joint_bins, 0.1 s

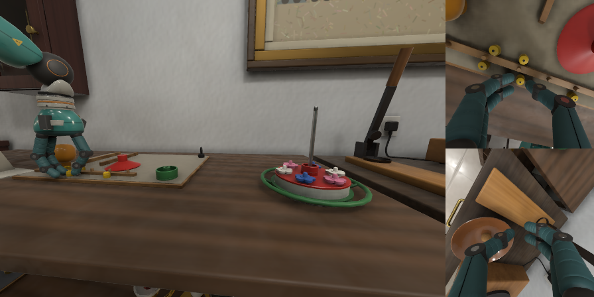R joints 131 66 -100 63 -56 68 134, 694 -243 160, 25 31 -92, 37 85 39, 15, tips 0 -17 145, 12 16 147, -12 16 147. L joints 83 136 -88 115 -68 60 -55, 275 569 28, -2 -1 -100, 66 -75 -1, 18, tips 0 18 146, 12 -17 147, -12 -17 147. Torso joints 366. Base. Head 31 10. Camera 172 48 145, 84 51 -17, 52 -85 0

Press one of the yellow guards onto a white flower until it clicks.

128 128 128 128 128 128 128 31 128 128 128 128 128 128 128 128 128 128 128 129 127 128 129 128 23 128 124 128 128 132 128 128 132 128 128 128 128 128 128 128
